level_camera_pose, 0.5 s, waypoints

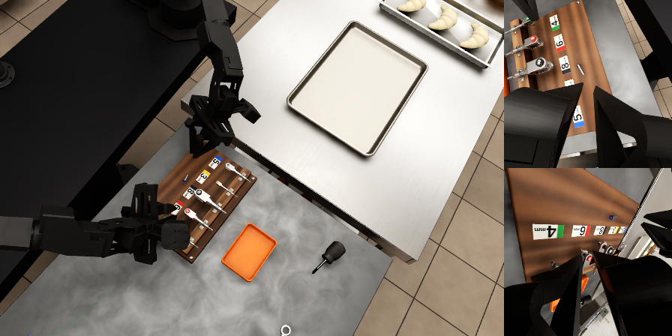R -52 843 284, 51 71 49, -3 -55 84, 14. L -14 843 431, -28 85 -45, -41 32 85, 15. Camera 909, 12 90 42, 99 -13 0
R487711321551571549497445584014 L497711358472585455459532585015

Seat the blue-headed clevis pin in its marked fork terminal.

R488712331537577553571440537014 L501703371471572438532569565015
